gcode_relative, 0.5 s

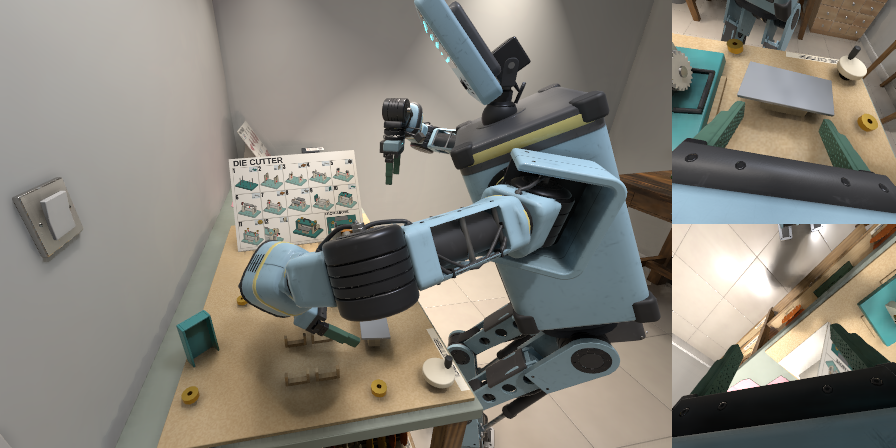R 383 -202 1041, 0 0 -100, 0 100 0, 110. L 352 338 887, -77 -30 -56, -36 93 0, 94. Base. Camera 188 816 1359, 33 -84 -43, -93 -36 -3

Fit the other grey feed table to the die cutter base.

T2 G91 G1 X-25.8 Y-10.2 Z-15.2
